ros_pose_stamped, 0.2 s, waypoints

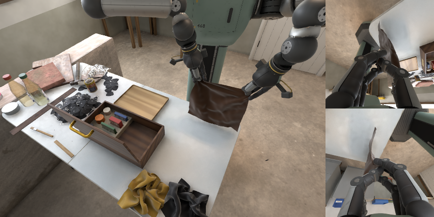R 346 -31 239, -5 34 -94, -99 -13 0, 0, tips 0 0 141, 23 -5 143, 0 14 149, -23 -8 143. L 426 163 260, -25 -21 -94, 61 -79 1, 0, tips 0 3 144, 23 7 143, 0 -11 150, -23 7 143. Base. Camera 978 -32 729, -65 -18 -74, -22 97 -4
right_pose: {position: {x: 0.3459, y: -0.0310, z: 0.2391}, orientation: {x: -0.740, y: 0.649, z: 0.132, w: 0.115}}
right_gripper: {position: 0.0000}
right_thumb: {thumb_x: 0.0000, thumb_y: 0.0004, thumb_z: 0.1415}
right_index: {index_x: 0.0230, index_y: -0.0046, index_z: 0.1432}
right_middle: {middle_x: 0.0000, middle_y: 0.0141, middle_z: 0.1492}
right_ring: {ring_x: -0.0230, ring_y: -0.0081, ring_z: 0.1428}
left_pose: {position: {x: 0.4263, y: 0.1628, z: 0.2603}, orientation: {x: 0.933, y: 0.317, z: -0.157, w: 0.061}}
left_gripper: {position: 0.0000}
left_thumb: {thumb_x: 0.0000, thumb_y: 0.0030, thumb_z: 0.1444}
left_index: {index_x: 0.0230, index_y: 0.0067, index_z: 0.1433}
left_middle: {middle_x: 0.0000, middle_y: -0.0111, middle_z: 0.1502}
left_ring: {ring_x: -0.0230, ring_y: 0.0072, ring_z: 0.1426}
base: {forward: 0.0000, left: 0.0000, turn_left: 0.000}

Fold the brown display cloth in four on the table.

right_pose: {position: {x: 0.3563, y: -0.0355, z: 0.2253}, orientation: {x: -0.739, y: 0.649, z: 0.136, w: 0.114}}
right_thumb: {thumb_x: 0.0000, thumb_y: 0.0078, thumb_z: 0.1373}
right_index: {index_x: 0.0230, index_y: -0.0048, index_z: 0.1430}
right_middle: {middle_x: 0.0000, middle_y: -0.0018, middle_z: 0.1431}
right_ring: {ring_x: -0.0230, ring_y: -0.0083, ring_z: 0.1425}
left_pose: {position: {x: 0.4367, y: 0.1585, z: 0.2474}, orientation: {x: 0.933, y: 0.317, z: -0.160, w: 0.058}}
left_gripper: {position: 0.0006}
left_thumb: {thumb_x: 0.0000, thumb_y: -0.0103, thumb_z: 0.1373}
left_index: {index_x: 0.0230, index_y: 0.0066, index_z: 0.1435}
left_middle: {middle_x: 0.0000, middle_y: 0.0084, middle_z: 0.1424}
left_ring: {ring_x: -0.0230, ring_y: 0.0069, ring_z: 0.1428}
